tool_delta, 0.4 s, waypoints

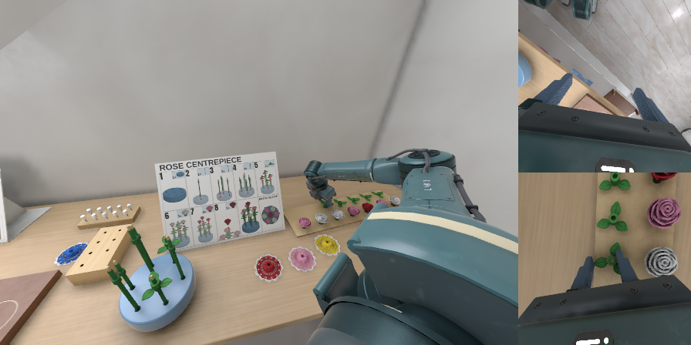R 289 487 599, 42 87 26, 51 1 -86, 40. L -453 288 -89, 0 100 0, -73 0 -68, 110. Base. Head -43 30. Camera 523, 0 50 87, 100 0 0

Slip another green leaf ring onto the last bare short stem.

R460530369527500454490 L500500500 B500500500 E500500
